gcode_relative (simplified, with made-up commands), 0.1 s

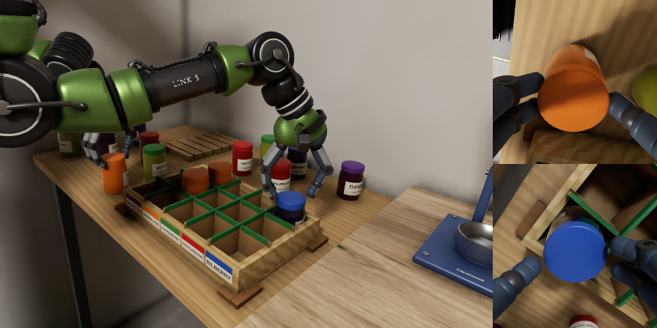R 436 -378 112, -1 1 -100, -71 70 1, 54, tips 0 -36 145, 12 36 146, -12 36 147. L 287 31 88, 0 0 -100, 98 18 0, 47, tips 0 32 145, 12 -32 146, -12 -32 147. Base. Camera -22 -689 380, 67 63 -38, 70 -71 5

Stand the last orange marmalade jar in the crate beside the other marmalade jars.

T1 G91 G1 X14.8 Y1.3 Z8.5 A0.0 B0.0 C-1.1 S55.8
T1 M100 (thumb) 0.0 -1.0 0.0
T2 G91 G1 X0.3 Y-0.6 Z6.2 A0.0 B0.0 C0.0 S32.3
